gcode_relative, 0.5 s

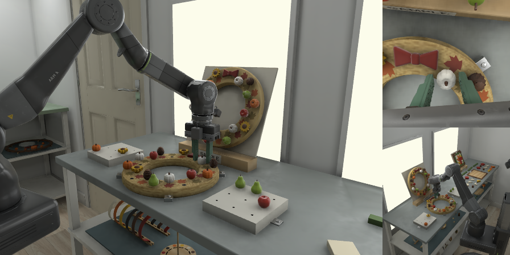R 560 -351 51, 0 0 -100, -7 -100 0, 40. Base. Camera -280 -783 384, 85 48 -23, 49 -87 0

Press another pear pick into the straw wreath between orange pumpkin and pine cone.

G91 G1 X-16.0 Y-29.8 Z38.7 A-0.1 B-0.1 C-1.0 S40.4
